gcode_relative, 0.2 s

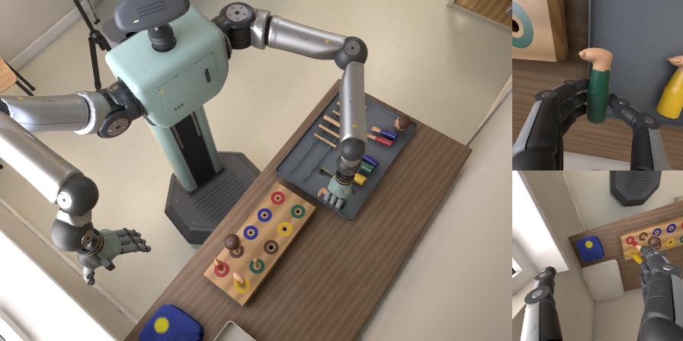R 431 -441 463, 0 0 -100, 0 100 0, 126, tips 0 -75 145, 23 74 147, 0 74 147, -23 74 147. L 584 217 61, 6 -10 -99, -19 97 -11, 26, tips 0 23 145, 23 -20 146, 0 -21 147, -23 -22 147. Base. Camera 882 -292 1454, -37 24 -90, 64 76 -6

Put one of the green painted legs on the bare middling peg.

T2 G91 G1 X-0.2 Y-21.8 Z15.5 A-5.7 B4.1 C4.2 S11.4
